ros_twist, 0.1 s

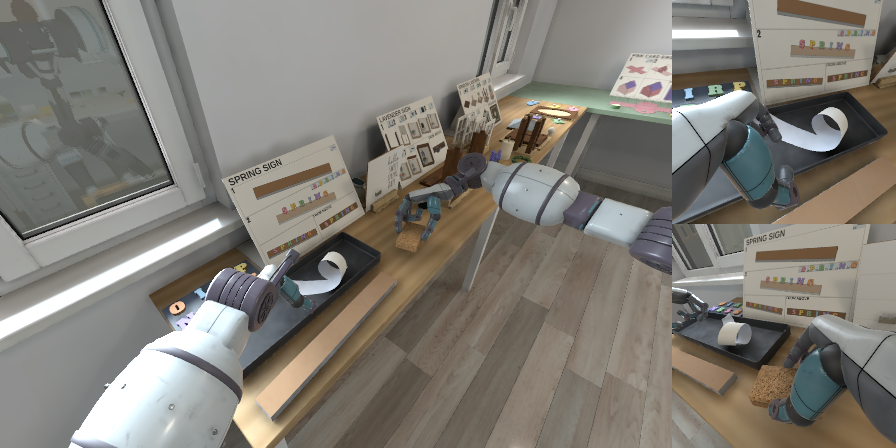R 699 -360 73, -29 61 -74, 90 43 1, 35, tips 20 20 153, 21 95 155, 9 56 79. L 680 30 80, -13 -59 -80, -98 -3 18, 24, tips 24 -27 133, 25 -89 135, 9 -54 93. Base. Camera 252 227 633, 66 -46 -60, -59 -81 -3

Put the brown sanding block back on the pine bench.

right_twist: {linear: {x: 0.010, y: -0.018, z: -0.096}, angular: {x: 0.00, y: 0.00, z: 0.00}}
right_gripper: {position: 0.020}
right_thumb: {thumb_x: 0.000, thumb_y: 0.000, thumb_z: 0.000}
right_index: {index_x: 0.000, index_y: 0.000, index_z: 0.000}
right_middle: {middle_x: 0.000, middle_y: 0.000, middle_z: 0.000}
left_twist: {linear: {x: -0.011, y: -0.035, z: -0.130}, angular: {x: 0.00, y: 0.00, z: 0.00}}
left_gripper: {position: 0.024}
left_thumb: {thumb_x: 0.000, thumb_y: 0.000, thumb_z: 0.000}
left_index: {index_x: 0.000, index_y: 0.000, index_z: 0.000}
left_middle: {middle_x: 0.000, middle_y: 0.000, middle_z: 0.000}
cmd_vel: {linear: {x: 0.000, y: 0.000}, angular: {z: 0.00}}
